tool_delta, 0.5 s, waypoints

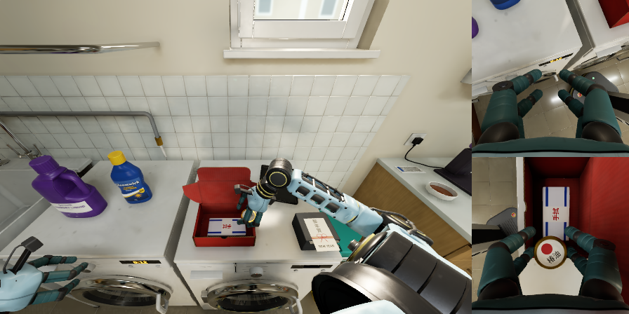R 30 501 320, -42 91 -1, -2 0 100, 42, tips 19 -29 131, 19 29 131, -19 32 131, -19 -32 131. L -416 472 141, 17 85 50, 94 0 -33, 25, tips 19 21 131, 19 -21 131, -19 -21 131, -19 21 131. Base. Camera 622, 0 61 80, 100 0 0

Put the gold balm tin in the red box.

R527504510499501502501t500500499i500500500m500473492r500526493 L500500499500500500499t500500500i500500500m500500500r500500500 B500500500
